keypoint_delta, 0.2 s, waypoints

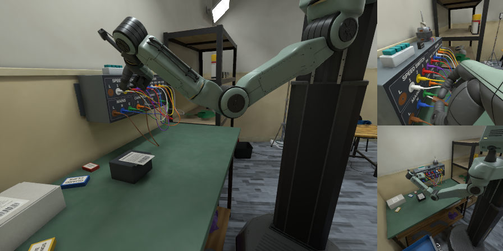R -238 45 686, -55 76 34, 42 -10 90, 0, tips 23 41 129, 25 66 131, 8 54 75, -13 52 67. Base. Camera 1173, -1 28 96, 100 3 0

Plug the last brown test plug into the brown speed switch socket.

R467510514508507495509508495t500510495i501490494m500500500r500500500 B500500500
